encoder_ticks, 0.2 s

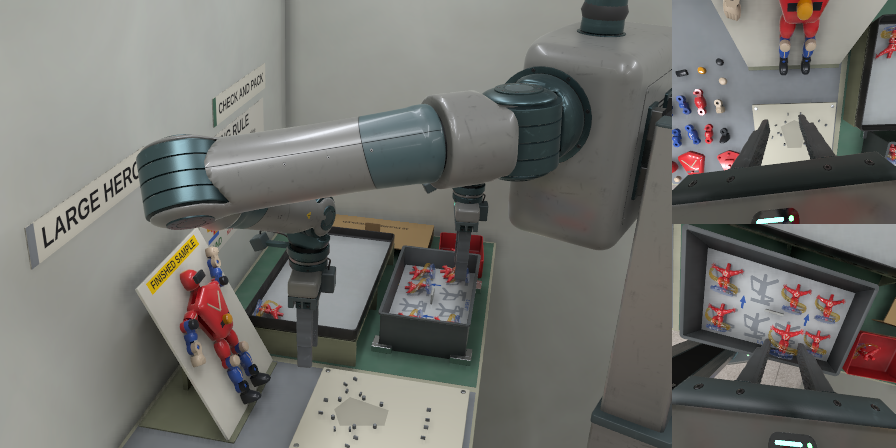R joints 33 54 -69 136 -132 93 46, 348 -247 112, 0 1 -100, 47 -88 0, 48. L joints 86 52 -124 133 -119 66 -63, 393 258 152, 0 0 -100, 47 -89 0, 54. Torso joints 887. Base. Camera -278 1175 907, 51 -75 -41, -82 -57 2
2423,2658,1264,3593,552,3103,2577,48,3025,2635,638,3563,690,2797,1326,54,887,0,0,2048

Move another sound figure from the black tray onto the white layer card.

2420,2665,1264,3594,554,3102,2577,44,3025,2635,638,3563,690,2797,1326,54,887,0,0,2048
